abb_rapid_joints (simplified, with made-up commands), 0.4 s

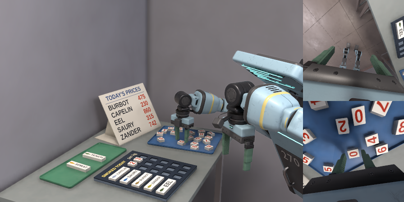R joints -19 68 58 106 78 -103 -31, 301 -616 34, 0 0 -100, -46 89 0, 46. L joints 145 23 -89 101 -63 96 -100, 428 62 249, 0 0 -100, 0 -100 0, 110. Torso joints 391. Base. Camera 1025 956 741, -32 -90 -28, -94 33 0
T_ROB_R: MoveAbsJ [-18.6,67.6,58.2,106.1,77.7,-102.9,-30.8], v10, fine, tool0;
T_ROB_R: g_MoveTo 46.0;
T_ROB_L: MoveAbsJ [145.4,23.3,-88.8,101.4,-62.9,96.4,-100.0], v10, fine, tool0;
T_ROB_L: g_MoveTo 110.0;
Set_torso [391.5];
Set_base [0.0,0.0,0.0];

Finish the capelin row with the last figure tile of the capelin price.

T_ROB_R: MoveAbsJ [-18.8,67.3,57.0,105.9,77.1,-101.5,-31.0], v30, fine, tool0;
Set_base [0.2,-0.1,0.0];
